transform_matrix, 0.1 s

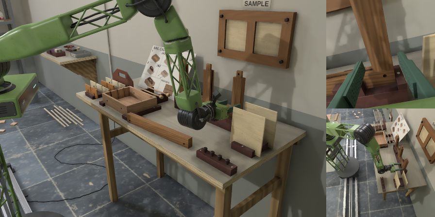R 1036 -110 139, 90 43 -4, 43 -90 4, 62. Base. Camera 512 -1160 609, 18 90 -39, 98 -21 -3
matrix: 0.025 0.428 0.903 1.036 0.052 -0.903 0.427 -0.110 0.998 0.037 -0.045 0.139; gripper: 0.062
base: 0.000 0.000 0.000

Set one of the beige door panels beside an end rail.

matrix: 0.079 0.433 0.898 1.018 0.173 -0.893 0.415 -0.120 0.982 0.122 -0.146 0.141
base: 0.000 0.000 0.001
